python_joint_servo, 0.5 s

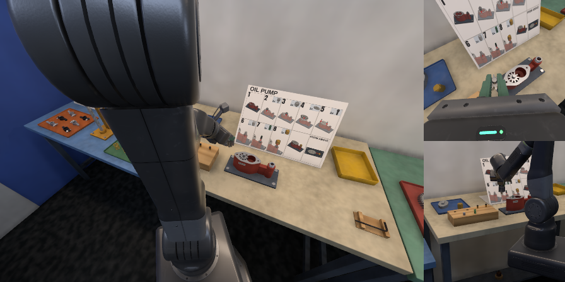R joints 12 8 132 -78 39 -59, 364 -217 1029, 27 -68 -68, -93 -37 0, 12. Torso joints 432. Camera -90 -21 1477, 70 -18 -69, -25 -97 0
arm.servo_j([0.203, 0.131, 2.302, -1.358, 0.682, -1.037])
arm.gripper.move(0.012)
torso.move(0.432)

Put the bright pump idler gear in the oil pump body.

arm.servo_j([0.553, 0.184, 2.348, -1.600, 0.594, -0.885])
arm.gripper.move(0.000)
